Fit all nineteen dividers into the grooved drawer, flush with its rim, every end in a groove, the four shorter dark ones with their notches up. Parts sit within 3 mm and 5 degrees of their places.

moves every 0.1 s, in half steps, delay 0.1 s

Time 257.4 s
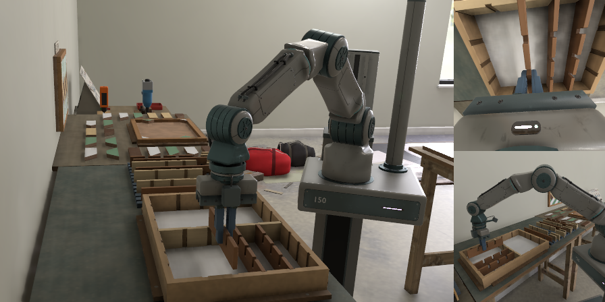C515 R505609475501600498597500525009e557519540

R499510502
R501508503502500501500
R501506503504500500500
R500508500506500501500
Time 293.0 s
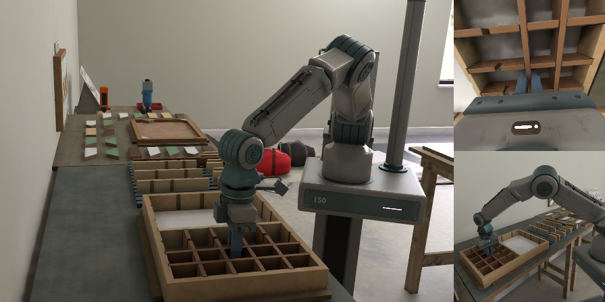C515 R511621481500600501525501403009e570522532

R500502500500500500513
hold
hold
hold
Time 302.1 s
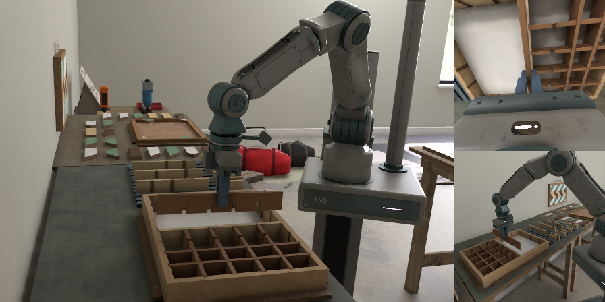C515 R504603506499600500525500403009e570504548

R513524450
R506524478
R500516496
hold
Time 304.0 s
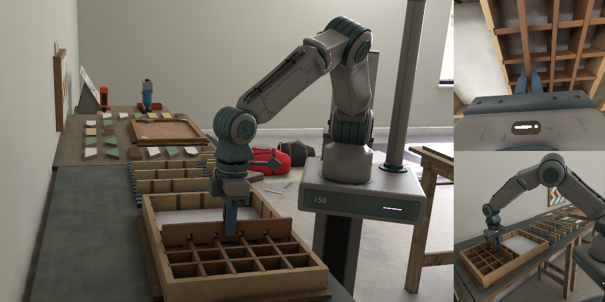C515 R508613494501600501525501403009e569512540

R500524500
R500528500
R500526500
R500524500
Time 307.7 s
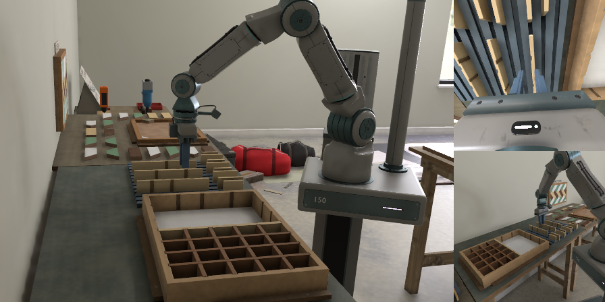C515 R475607595501600501525500403022e545498581

R464500615
R465506614
R467508610
R469516595
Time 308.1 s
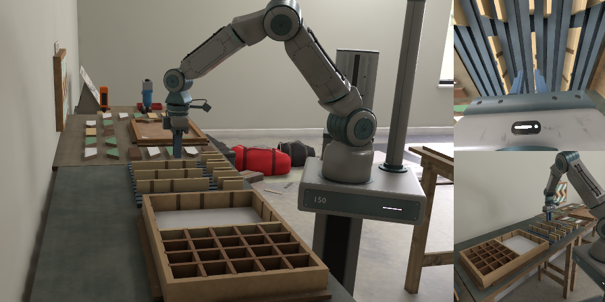C515 R467607618501600500525500403022e536501591

R475522576e462532531
R487526543
R495524518
R499516502
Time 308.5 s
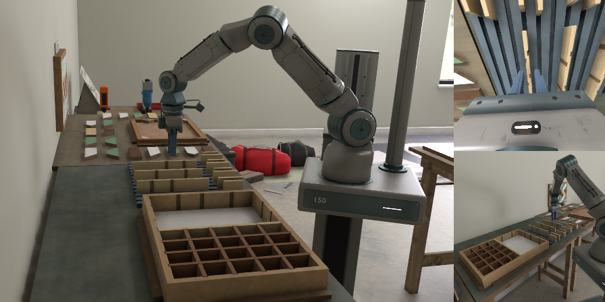C515 R462611634501600500525500403022e528507598

hold
hold
hold
hold
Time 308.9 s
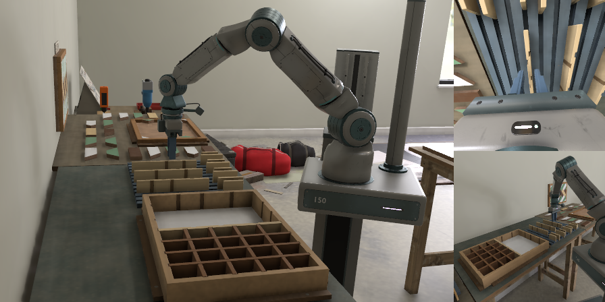C515 R462613634500600501525500403022e527508598

R501512498
R501526498
R501536498
R500536500
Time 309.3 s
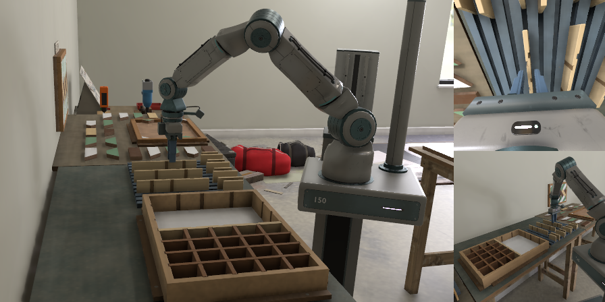C515 R462617634500600501525501403022e527509598

R498530499
R500522500
R500514500
hold
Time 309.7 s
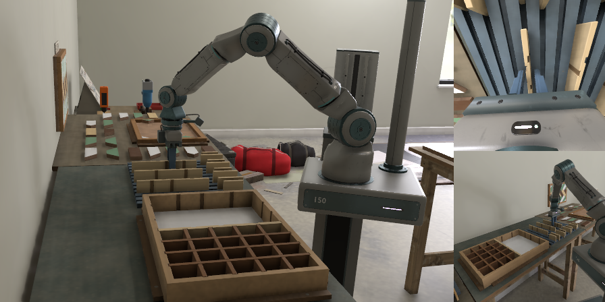C515 R462622634501600501525500403022e524512598

hold
R500500500500500500478
hold
hold
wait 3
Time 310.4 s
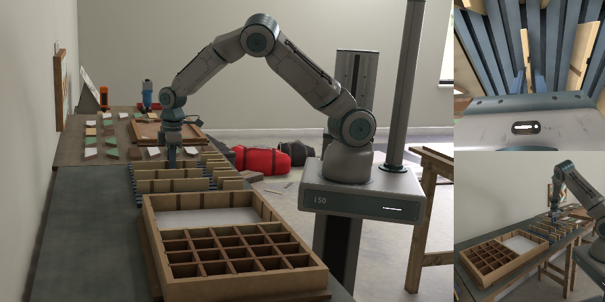C515 R462623634500600501525500403017e524512598

hold
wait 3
R500480500
R500458500
R501430498499502502500
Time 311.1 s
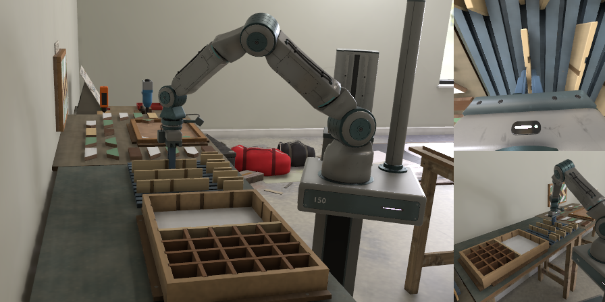C515 R462620634501600501525500403008e524512598

R505418491500506500500
R517424466500518500500
R534446436500530500500
R546468416500538500500
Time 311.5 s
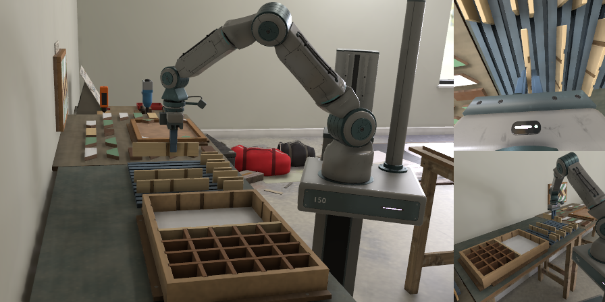C515 R464606629500600500517500401008e531505596

R551482410500540500500
R551492407500540500500
R551498407500540500500
R551500407500540500500e553482447
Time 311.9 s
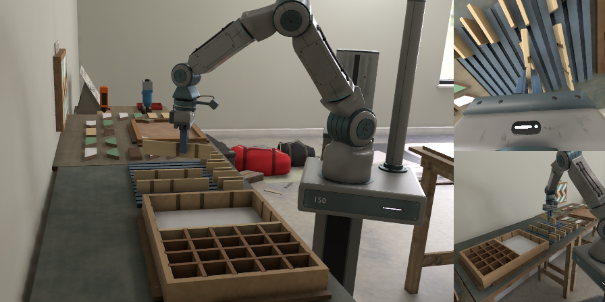C515 R475602611499600501489501401008e543497586

R551500407500540500500e555484448
R551498407499540502500
R551500407499542502500
R552500408500542500500
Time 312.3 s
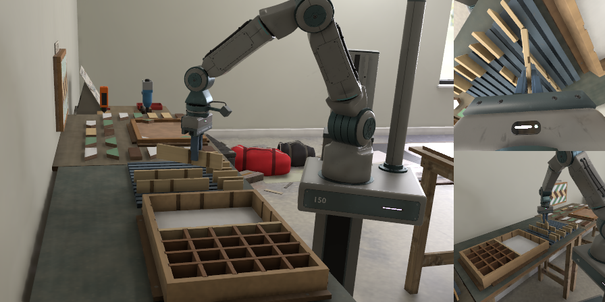C515 R485602592499600501461501408008e555494576

R552500405500540500500
R552500405500540500500
R551500407500540500500
R551500407500540500500
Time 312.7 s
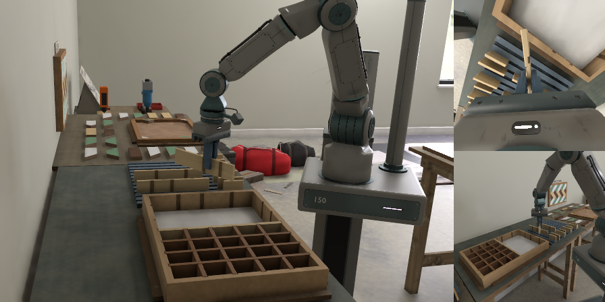C515 R496602573499600502436501423008e566492568

R551500407500540500500
R552500405500540500500
R551500407500540500500e554512457
R551504407499540502500e555516455
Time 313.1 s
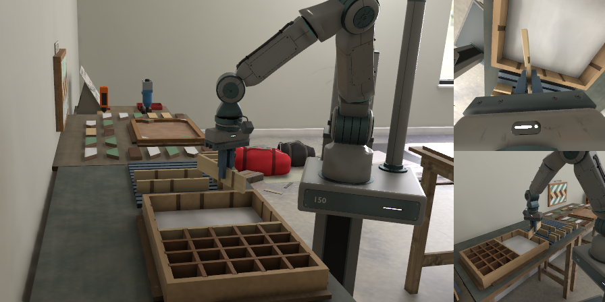C515 R506602555499600503417501444008e577493561

R551508410499540502500
R546514418500536500500
R537520431500530500500
R521524459500520500500
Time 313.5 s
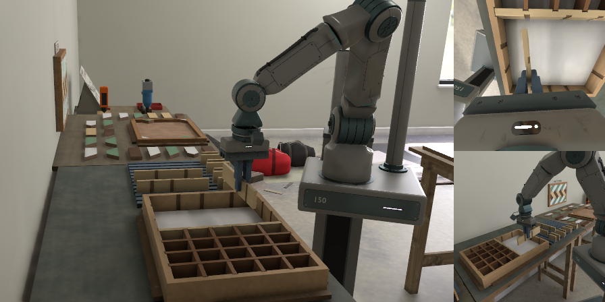C515 R516604537499600503405501467008e588497552

R510524483498510499500
R502516497498504499500
hold
hold
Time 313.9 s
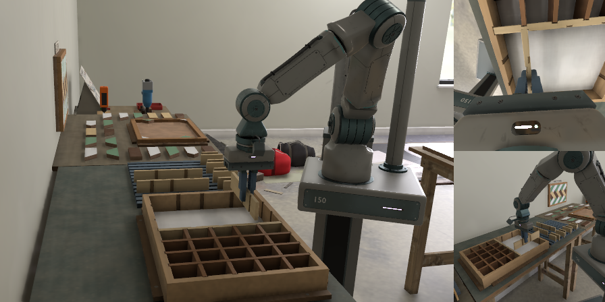C515 R518609533500600503403501474008e589500548

hold
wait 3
R499506502
R499512502
R499516502
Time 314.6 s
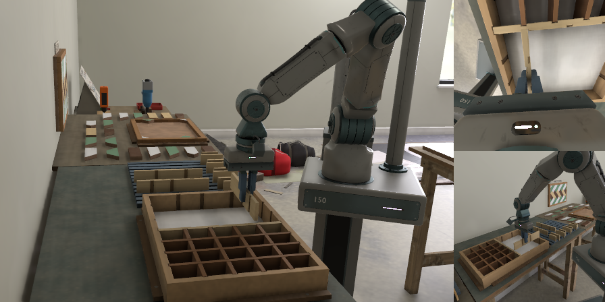C515 R518609534500600503403501474008e589500547

R502516501
R503512499
R501508498498500499500
R499506497496500500500
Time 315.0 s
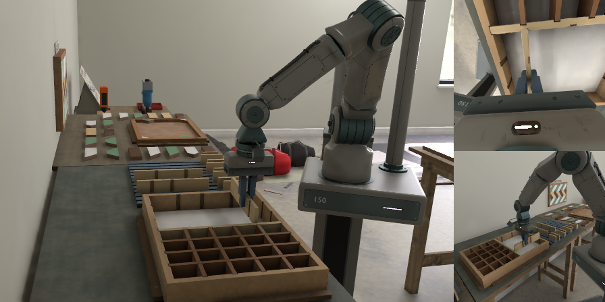C515 R518612534500600503403501475008e588501546

R500506500496500500500
R499512502
R499520502498500499500
R500528500
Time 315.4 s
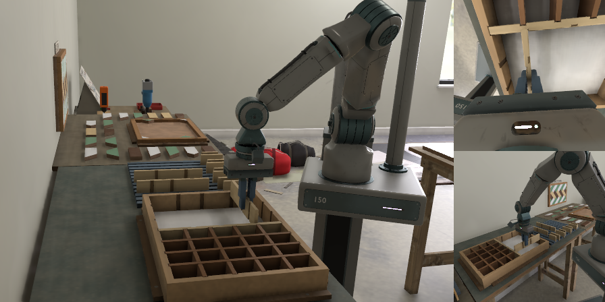C515 R518614534500600501403500474008e586501547

R500528500
R500526500
R500524500
R500518500
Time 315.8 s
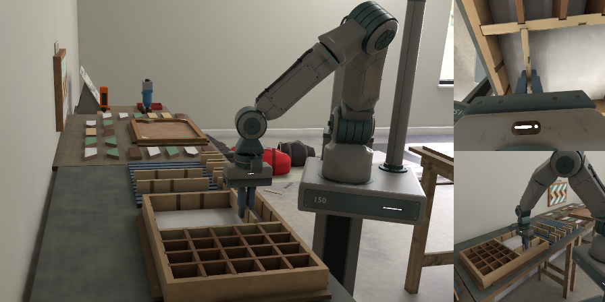C515 R518620534501600500403501475008e584503544

R500510500
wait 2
R500500500
hold
R500500500500500500513
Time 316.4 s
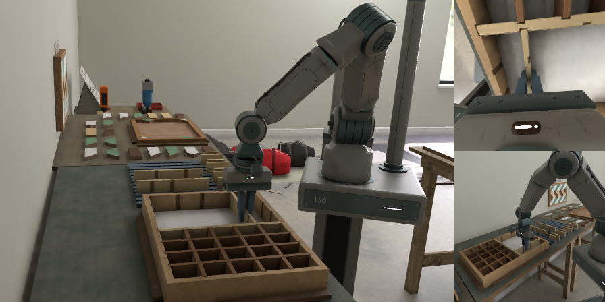C515 R518622533500600500403500475008e583504543

hold
hold
hold
R500498500
R500480500
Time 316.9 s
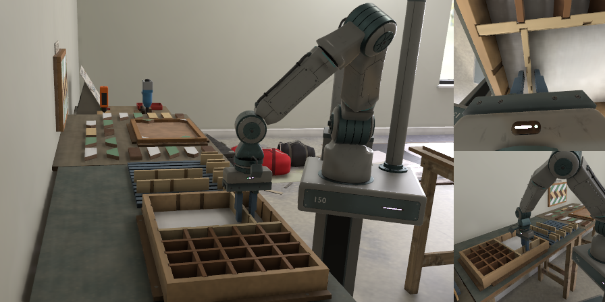C515 R518622533500600500403500475021e583504543

R499460502500498500500
R494446510500488500500
R484444521500478500500
R472454533500468500500
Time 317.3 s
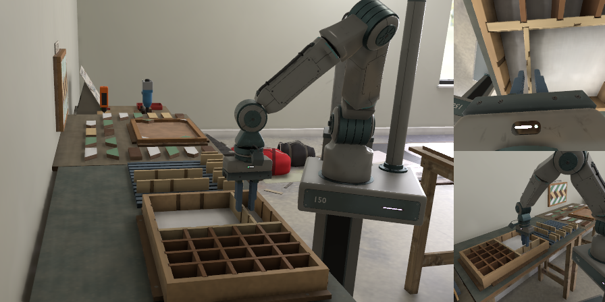C515 R517614535500600500405500470021e585501547

R462468543500462500500
R458480550500458500500
R456486553500458500500
R456492553500460500500
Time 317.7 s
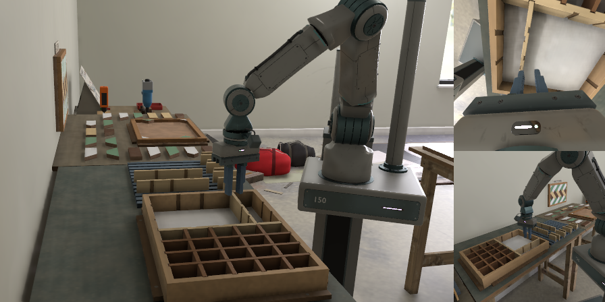C515 R510607543500600500416500445021e580496554

R456496553500460500500
R456500553502460501500
R456500553502458501500
R456500553500458500500
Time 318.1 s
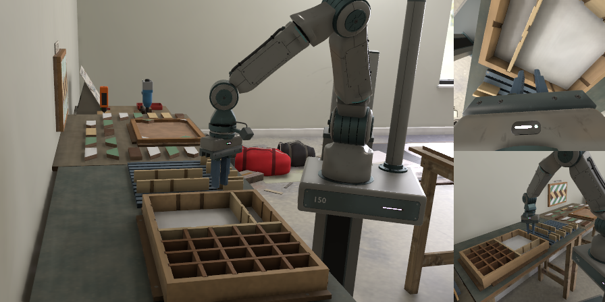C515 R501607554500600500435500424021e572495559

R456500553500458500500
R456498553500460500500
R457498551500460500500
R456500553500460500500e461508519
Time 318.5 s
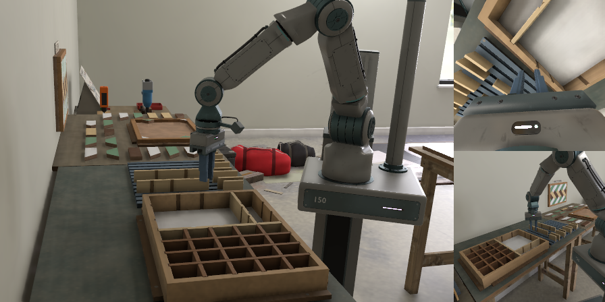C515 R492607565501600500460500408021e563495565

R455500555500458500500
R456502553500458500500
R456504553499460502500
R457506551501460503500
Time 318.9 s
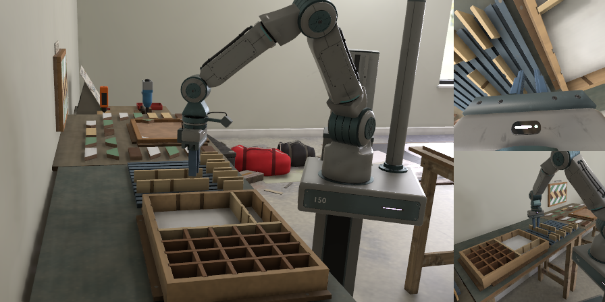C515 R483607575501600500489500401021e555497569

R457508551502460501500
R458514550500460500500
R463520545500462500500
R476524530500474500500
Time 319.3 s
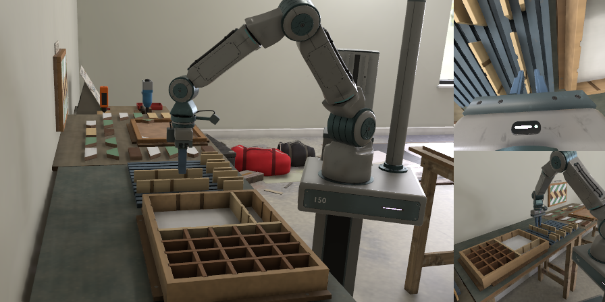C515 R474609586501600499517499401021e546499575

R491524511
R497518501
R500506500499500502500
hold
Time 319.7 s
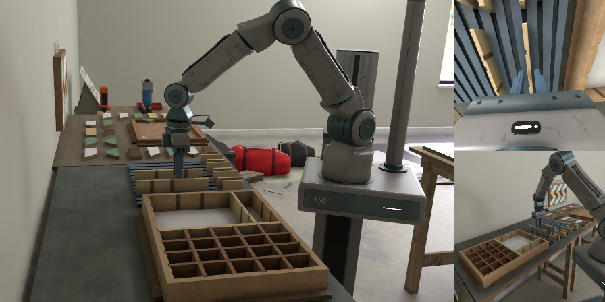C515 R471613588501600500525500403021e541502577

hold
hold
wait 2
R500512500503500499500
R500526500
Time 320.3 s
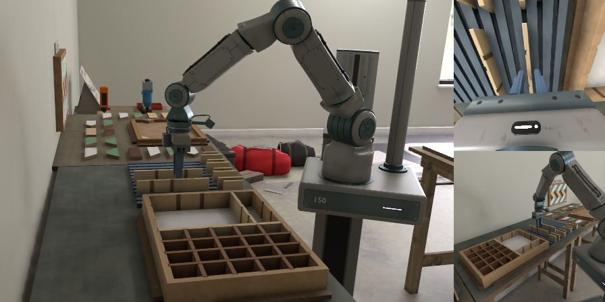C515 R472613588500600499525499403021e541502577

R501536498
R500534500
R500530500
R500524500
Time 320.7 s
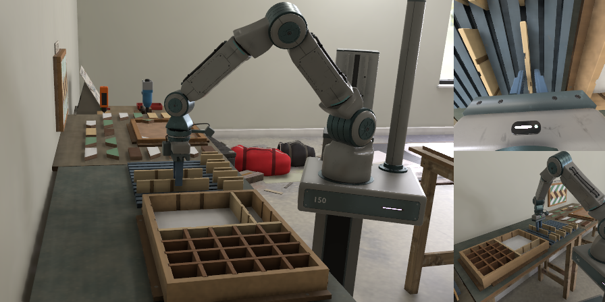C515 R472620588500600500525500403021e538505576

R500514500
hold
hold
R500500500500500500479
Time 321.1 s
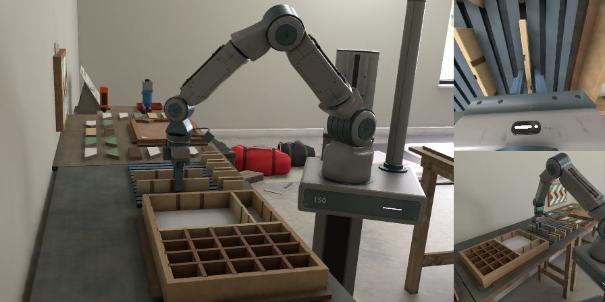C515 R472623588500600500525500403021e537506576

hold
hold
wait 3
R500482500
R500460500
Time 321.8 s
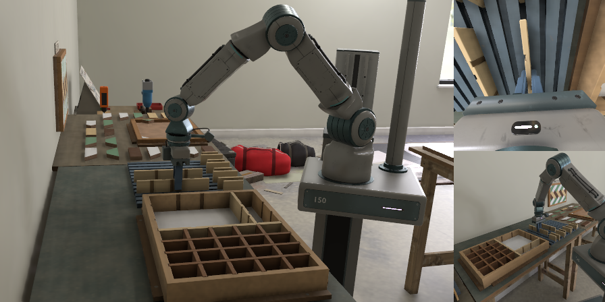C515 R472622588501600500525500403008e537506576

R500434500
R501422498500496500500
R506432485500482500500
R515454474501468498500
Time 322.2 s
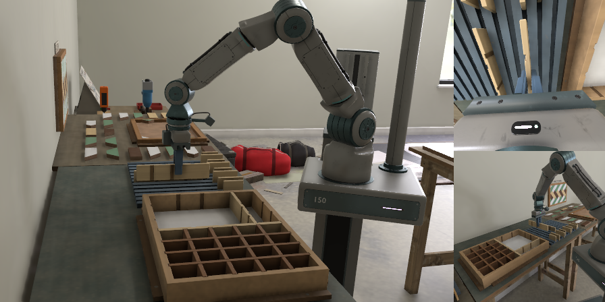C515 R472609588500600500527500404008e542501577

R519472463501462498500
R520480456501462498500
R522486453500462500500
R522490453500460500500
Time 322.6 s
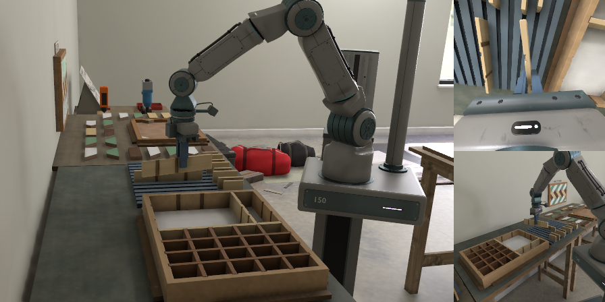C515 R475604580501600501551501414008e548497578

R522492453500460500500
R522494453501460498500
R523498451501462498500
R523498451500462500500
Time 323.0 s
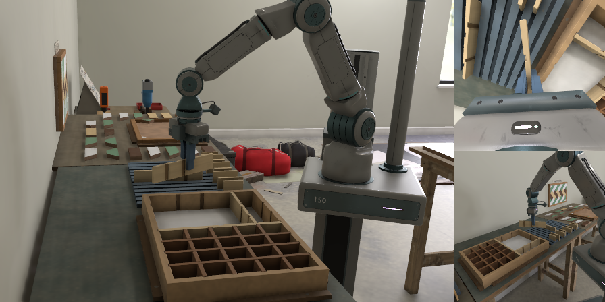C515 R480602570501600502573500432008e552495577

R522498453500460500500
R522498453500460500500
R523500451500460500500e513498485
R523500451500462500500e513498485
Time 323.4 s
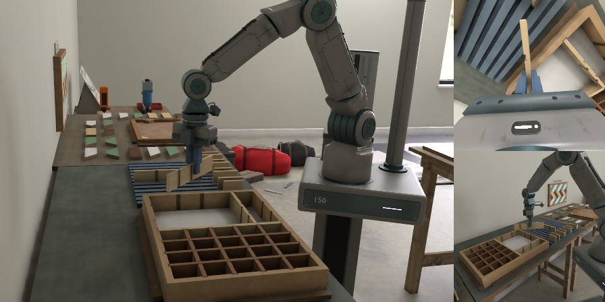C515 R485602561500600502589500455008e555494576

R522500453500462500500
R522502453502460501500
R522502453500460500500
R523504451501460498500
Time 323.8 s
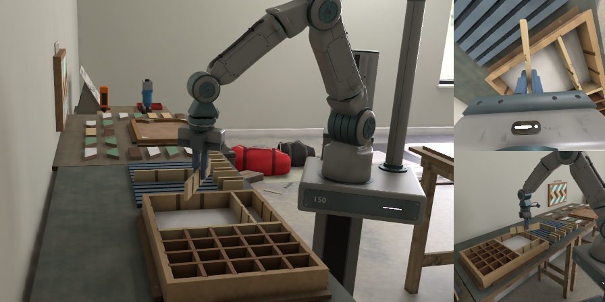C515 R490602551500600502598501481008e557493574

R520506452501462498500
R520508452500462500500
R522512453500462500500
R521516459500462500500
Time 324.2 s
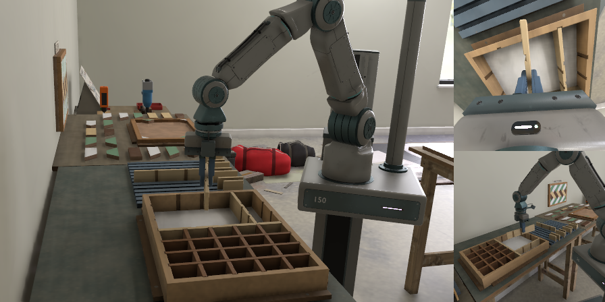C515 R494604541500600503600500509008e558494572

R514522471500472500500
R507522488500486500500
R501514498500496500500
hold
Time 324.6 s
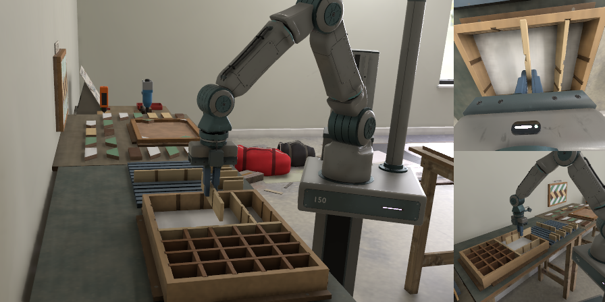C515 R497608536499600503597500525008e558495569

hold
hold
R500500500
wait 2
R500506500
R500514500
R500518500
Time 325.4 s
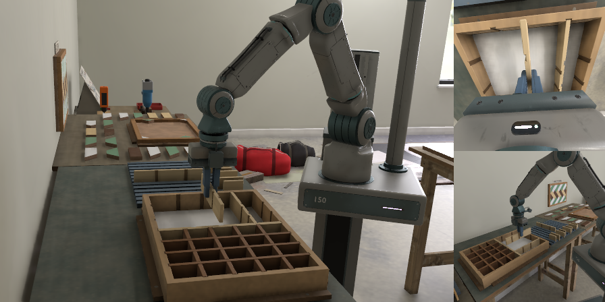C515 R496608536499600503597500525008e557495569

R500516500
R501510498
R501506498
R499506497496500500500
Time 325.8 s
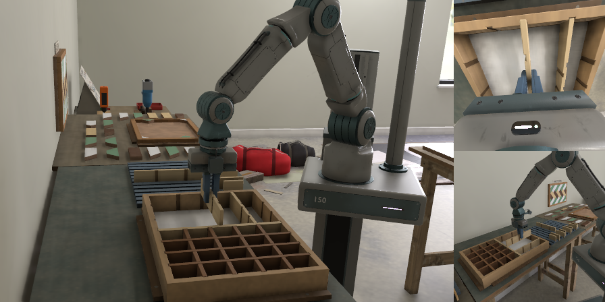C515 R497612536499600503597500525008e556497568

R500508500494500499500
R500516500
R500522500
R500528500
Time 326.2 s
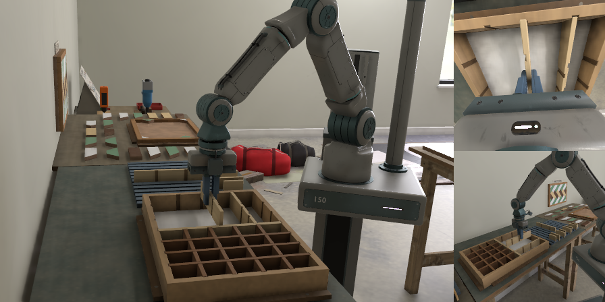C515 R496614536500600500597500525008e555497568

R500528500
R500526500
R500522500
R500516500
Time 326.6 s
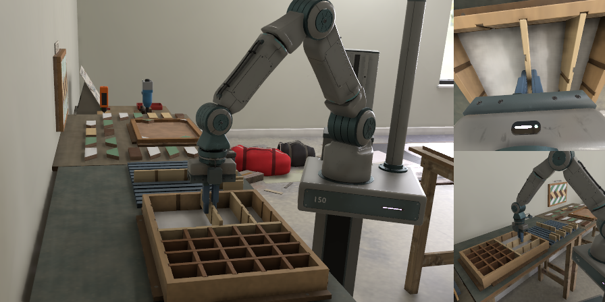C515 R497619536500600500597500525008e552499567

R500510500
hold
R500502500
hold
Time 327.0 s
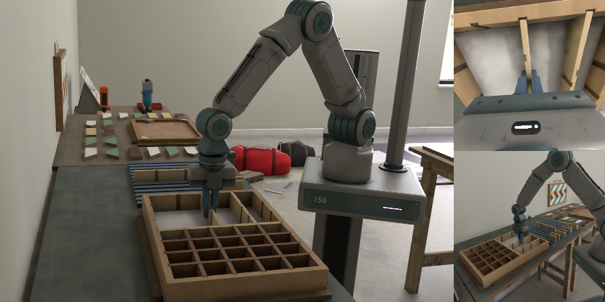C515 R496622536500600500597500525008e551500566

hold
R500502500500500500513
hold
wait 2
R500490500
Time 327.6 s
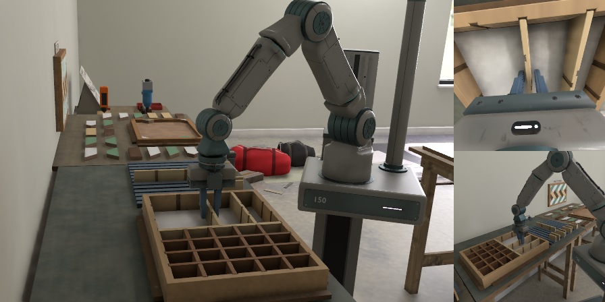C515 R496622536500600500597500525021e551501566

R500470500
R498450508500506500500
R491440520500518500500
R483446538500528500500
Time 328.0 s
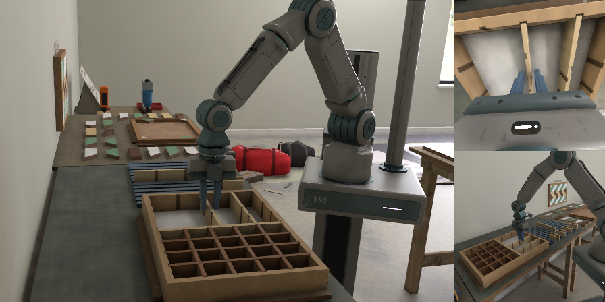C515 R496615537500600500597500522021e553498568

R476460555500536500500
R472476565500540500500
R469486570501542498500
R468492569500542500500
